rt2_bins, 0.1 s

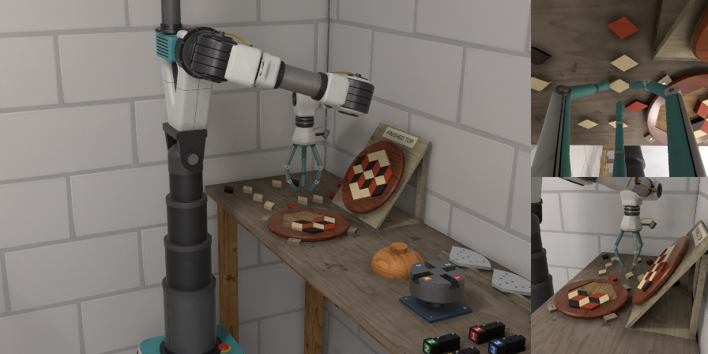R 422 62 854, -1 -1 -100, -47 -88 2, 43, tips 0 -28 199, 24 14 200, -24 14 200. Base. Camera -618 -1912 1596, 40 87 -30, 91 -42 0

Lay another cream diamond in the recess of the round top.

0 128 128 126 128 127 129 193 128 128 128 128 128 128 128 128 128 128 128 128
